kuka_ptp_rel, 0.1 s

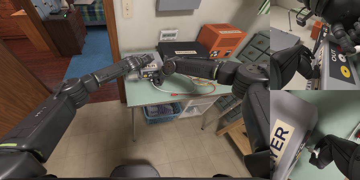R joints 89 33 -111 75 103 -46 136, 624 -104 34, 24 82 -52, 5 -54 -84, 1, tips 16 29 90, 16 48 92, 6 37 53, -9 36 47, -18 35 43. L joints 71 8 -80 59 39 -22 5, 708 -83 99, 61 -11 -78, -41 80 -43, 12, tips 13 -23 90, 14 -57 91, 5 -36 63, -8 -34 56, -18 -33 50. Torso joints 740. Base. Head 0 50. Camera 125 0 527, 64 0 -77, 0 -100 0

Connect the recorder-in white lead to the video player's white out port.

R: PTP_REL {A1 -0.20, A2 -0.39, A3 0.32, A4 -0.87, A5 0.25, A6 -0.30, A7 -0.52}
R: GRIP(0.0)
L: GRIP(17.7)
L: SET_thumb({thumb_x 0.7, thumb_y 1.1, thumb_z -0.2})
